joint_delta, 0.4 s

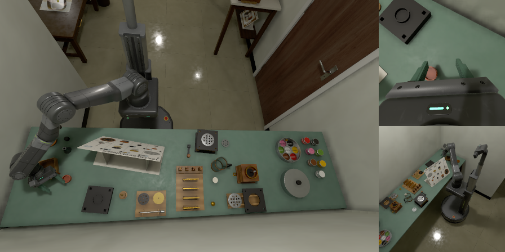R joints 43 69 47 37 62 -95, 611 -431 869, 45 31 -84, 57 -82 0, 70. Torso joints 512. Base. Camera 700 159 2003, -37 15 -92, 5 99 14

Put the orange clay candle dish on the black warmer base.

R516499528491552374500 B500500500
